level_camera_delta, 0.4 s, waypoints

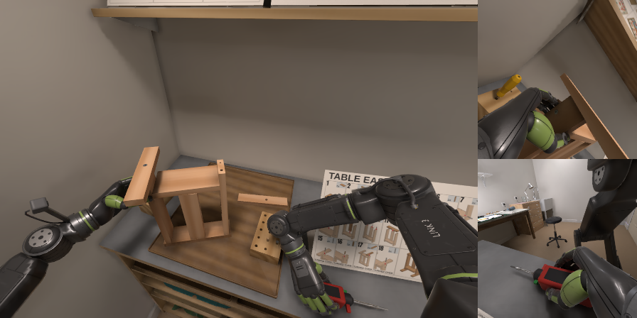R 248 609 187, 67 72 -18, -15 -11 -98, 36, tips 16 21 124, 21 72 126, 4 71 125, -13 70 121, -28 69 109. L -243 386 362, 98 0 21, 21 1 -98, 53, tips 16 -14 124, 21 -82 125, 4 -82 125, -12 -82 122, -27 -77 109. Base. Head -13 38. Camera 638, 0 61 79, 100 0 0

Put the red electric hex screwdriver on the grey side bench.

R500501500500500500486t500513496i499494498m500497499r500498500l500499500 L500500500499500500485t506448479i499531493m501519495r500508499l500500500 B500500500
